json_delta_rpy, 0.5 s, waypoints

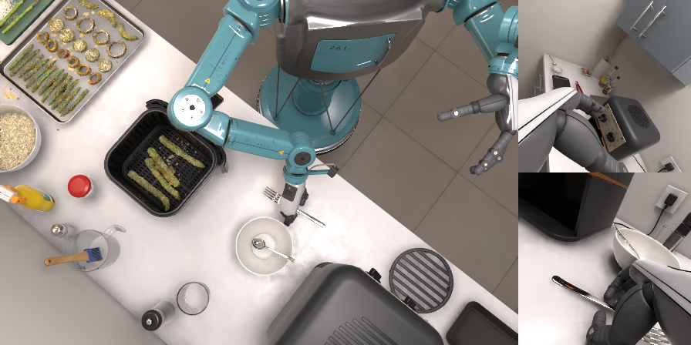R 536 -180 -1, 18 25 -95, 80 -60 0, 11, tips 18 28 106, 18 66 108, 6 43 74. L 484 81 448, 44 -86 -26, -82 -51 26, 96, tips 15 12 123, 21 -106 124, 4 -106 125. Camera 639 -305 1221, -18 2 -98, 10 99 0

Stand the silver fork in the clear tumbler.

{"right": {"position": {"x": -0.3, "y": 0.0, "z": -0.4}, "grip": 0.03, "thumb": {"thumb_x": 0.0, "thumb_y": 5.0, "thumb_z": 0.0}, "index": {"index_x": 1.0, "index_y": -8.1, "index_z": 0.1}, "middle": {"middle_x": 0.0, "middle_y": 0.0, "middle_z": 0.1}}, "left": {"position": {"x": 0.0, "y": 0.1, "z": 0.0}}}
